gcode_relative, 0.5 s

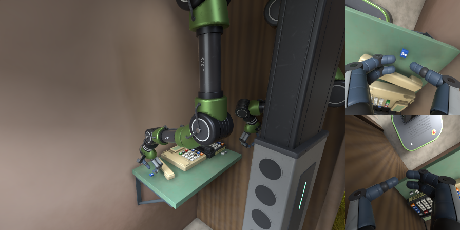R 153 -254 929, 0 0 -100, 36 93 0, 14, tips 0 -16 130, 12 15 131, -12 14 130. L 409 218 831, 0 -18 -98, 94 34 -6, 26, tips 0 23 130, 12 -21 131, -12 -21 131. Base. Camera -318 615 1392, 77 -56 -30, -59 -81 0

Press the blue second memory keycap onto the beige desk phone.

T1 G91 G1 X0.0 Y0.0 Z0.0 A0.0 B0.0 C0.0 S14.2
T2 G91 G1 X0.8 Y-0.2 Z-2.3
